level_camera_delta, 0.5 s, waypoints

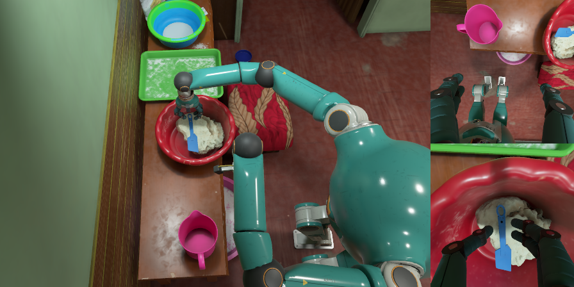R -107 1276 808, 3 100 2, 99 -3 13, 30, tips 0 -24 145, 12 23 146, -12 23 146. L 78 1011 403, 0 100 0, -5 0 100, 126, tips 0 75 145, 12 -74 147, -12 -74 147. Camera 1382, 0 88 47, 100 0 0

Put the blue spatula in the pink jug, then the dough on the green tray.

R498540507498501501501t500500500i500501500m500501500 L500500500
